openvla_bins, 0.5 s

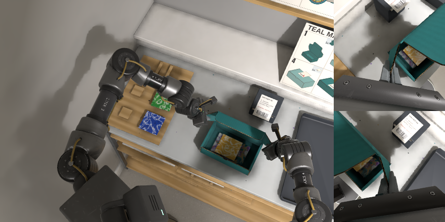R 422 142 1493, -5 0 100, 86 -51 4, 2. L 172 27 1562, 46 22 86, 14 94 -31, 2. Base. Camera 1574, -5 -43 -90

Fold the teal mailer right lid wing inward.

118 130 129 137 148 191 0 132 139 124 119 107 62 0 128 128 128
